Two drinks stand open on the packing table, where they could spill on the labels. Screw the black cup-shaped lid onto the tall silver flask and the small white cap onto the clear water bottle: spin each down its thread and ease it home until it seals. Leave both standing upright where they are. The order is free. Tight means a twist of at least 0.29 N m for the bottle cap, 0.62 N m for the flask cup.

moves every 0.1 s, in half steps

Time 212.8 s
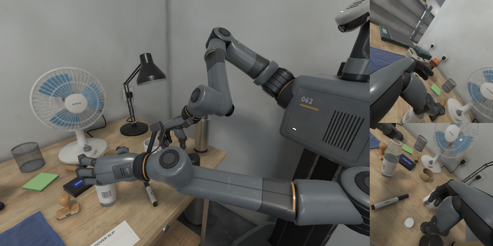C525 R492586381500600500415500552052t517512623i527581625m506581624r484581621e536499448 L447571346440528575578500562075t517499623i528408624m506408625r483408621e582560305

R500540500e500544502 L500542500e500542498
R500544502e500544500 L500544500e500544498
R500546500e500544500 L500544500e500546500
R500544500e500544500 L502544500e500546500
R500542500e498544500 L502542500e500544500
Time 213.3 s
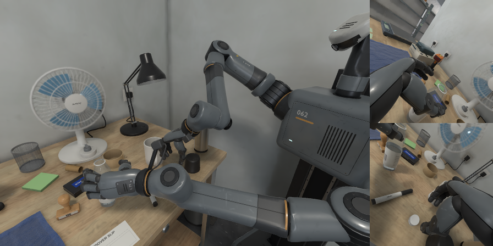C525 R492596381500600500415500552052t517512623i527581625m506581624r484581621e537511448 L447582346440528575578500562075t517499623i528408624m506408625r483408621e582572305

R500538500e500540500 L500538500e500540500
R500540500e500540500 L500540502e500540500
R500538500e500540500 L500538500e500538498
R502528500e503538503 L500528500e499532494
R502514500e503524503 L500514500e499518494
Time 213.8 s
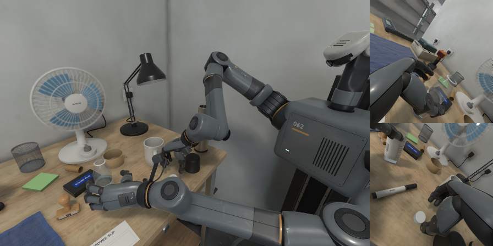C525 R492606381500600500415500552052t517512623i527581625m506581624r484581621e537522449 L447592346440528575578500562075t517499623i528408624m506408625r483408621e582583304

hold
L502498500
hold
hold
hold
R498530500e487520497 L479516514
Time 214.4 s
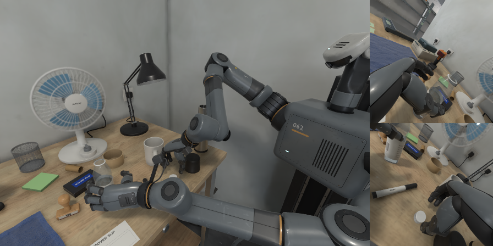C525 R492607381500600500415500552052t517512623i527581625m506581624r484581621e537523449 L447592346440528575578500562075t517499623i528408624m506408625r483408621e582583304

R496556499e475536492 L457530527
R494560500 L457530535
R496546501 L469530534500500498500e480486608
R502528500 L485512520500498500500e487486594
R504512499500500500500 L496494507e495490555
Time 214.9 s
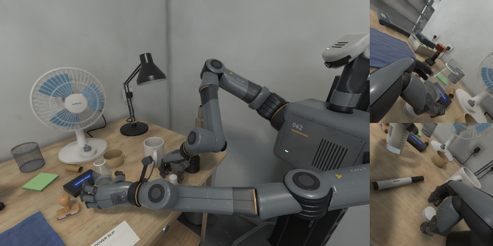C525 R491619381500600500415500552052t517512623i527581624m506581624r484581621e532529446 L439599353441528576579500562075t517499623i528408624m506408625r483408621e576581330

hold
L498500500
hold
hold
Rt500505500i500495500m500495500r500495500 Lt500494500i499506500m500505500r500505500
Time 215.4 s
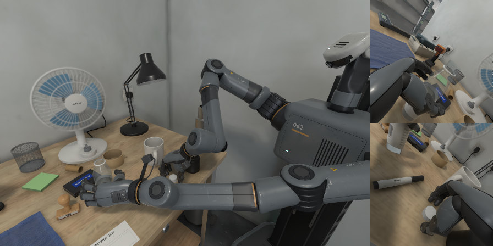C525 R491619381500600500415500552052t516512623i527581624m506581624r484581621e532529446 L438598353440527575578500563075t517499623i528408624m506408625r483408621e576580332

L500500498
Rt500505500m500495500r500495500 Lt500494500i499506500m500505500r500505500
Rt501505500i500495500m500495500r500495500 Lt500494500i499506500m500505500r500505500
Rm500495500r500495500 Lt500495500i499506500m500505500r500505500
Rt500504500i500495500m500495500r500495500 Lt500495500i499505500m500505500r500505500
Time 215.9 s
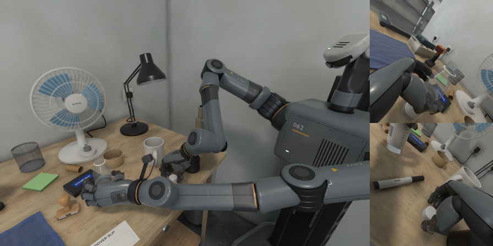C525 R491619381500600500415500552042t516517624i526577625m506574624r485574621e532529446 L438598353440527575578500563059t517491623i527417625m506415625r484415621e576580332

Rt500504500i500495500m500495500r500495500 Lt500495500i500505500m500505500r500505500
Rt500505500m500496500r500495500 Li500505500m500505500r500505500
Rt500505500i500495500m500495500r500495500 Lt500496500i500505500m500505500r500505500
Rt500505500i500495500m500496500r500494500 Lt499502500i500505500m500505500r500505500
Rt500506500i500495500m500495500r500494500 Li500505500m500505500r500505500
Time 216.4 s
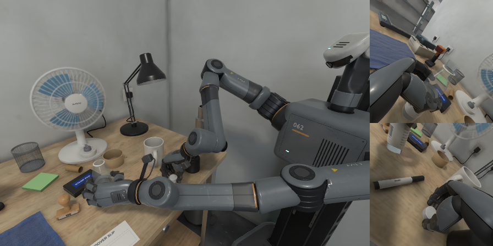C525 R492619381500600500415500552031t516521624i526570625m506566624r486565621e532529446 L439598353440527575578500563046t517487623i526425625m506423625r485423621e576580332

Rt500506500i500495500m500495500r501494500 Li500505500m500499500r500505500
Rt501502500i500495500m500501500r501494500 Li500505500m500498500r500505500
Ri500495500m500501500r501494500 Lt500496500i500501500m500501500r500501500
Ri500495500r501494500 Lt501490499i500502499m500504499r500501500
Rt500506499i500499500m500499500r500502500 Lt501484499i500504499m500506499r500502500
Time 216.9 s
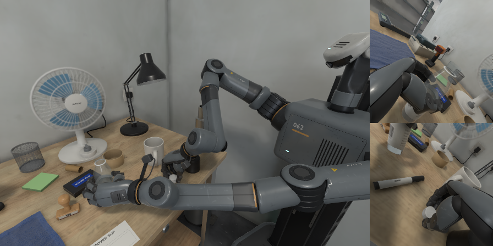C525 R491619381500600500415500552027t517521624i525565625m506565625r487556621e532529446 L439598353440527575578500563046t517489623i526429625m506424625r485427621e576580332

Rt501511498i500497499m500497499 Lt501485499i500506499r500502499
Rt501516497i500495498m500496499 Lt500485499i499508499m500505499r500503499
Rt501516496i499493497m500495498 L498502500
Ri499491497m500494498 L498506500
Ri499491498r500499500 L498508500
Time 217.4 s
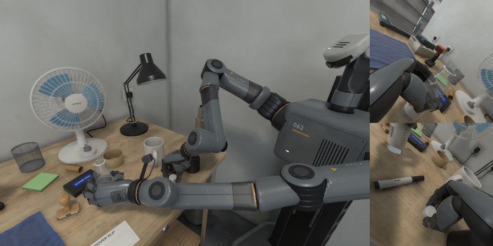C525 R492619381500600500415500552024t516524624i525565624m506565625r486559621e532529446 L438598353440527575578500563042t517486624i526429625m506426624r485427621e576580333

hold
hold
L498506499
hold
hold
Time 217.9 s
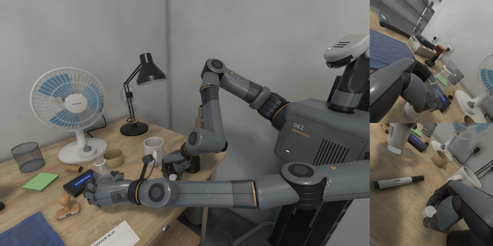C525 R492619381500600500415500552024t516524623i525564625m506565625r486558621e532529446 L439598353440527575578500562042t517486624i526430625m506426624r485427621e576580333

R499478502500490498500t503518496i499490497m500493498
R498446500500478498500t504527492i499485495m500490497
R498416499500468500500t504531490i499482494m500489496
R498400500500460500500e541480558
R495386497500456500500i498482493m500488495
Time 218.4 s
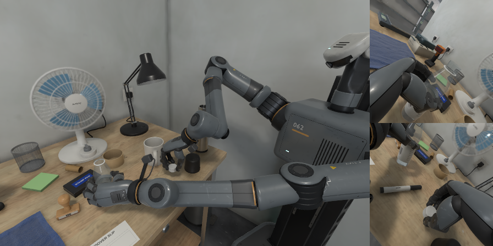C525 R491603381500600500405500532023t516526624i525564625m506565625r486558621e539526457 L438598353440527575578500562042t518486624i526430625m506427624r485427621e576580333

R488382493500454500500
R471386485500452500500 Lt498486498
R451394477500452500500
R427412465500452500500e499482482
R410434455500450500500t506531489e485480458
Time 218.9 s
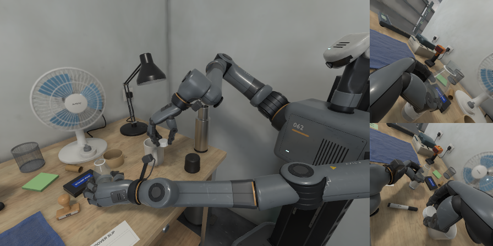C525 R482574376500600500401500489023t515525624i525564625m506565625r486558621e544523463 L438598353440527575578500563042t517486624i526430625m506427624r485427621e576580333

R399454449500450500500e473486443
R392468447500452500500
R389480443500452500500
R389492443500452502500
R398504447499456502500
